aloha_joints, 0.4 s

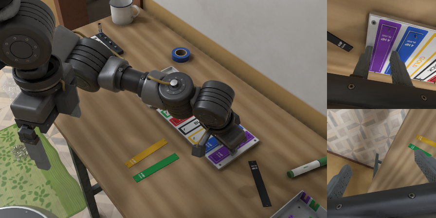R joints 138 -8 -130 103 -35 37 -158, 457 8 274, 0 0 -100, 0 100 0, 110. L joints 54 2 -21 45 3 -88 62, 743 257 32, 21 27 -94, -79 61 0, 32. Torso joints 782. Camera 734 -327 746, -18 67 -72, 97 26 0
[0.944, 0.031, -0.374, 0.792, 0.057, -1.544, 1.087, 0.29, 2.403, -0.138, -2.262, 1.795, -0.605, 0.646, -2.751, 1.00, 0.782]

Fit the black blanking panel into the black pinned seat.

[0.933, 0.045, -0.385, 0.857, -0.020, -1.501, 0.992, 0.60, 2.403, -0.138, -2.262, 1.795, -0.605, 0.646, -2.751, 1.00, 0.782]
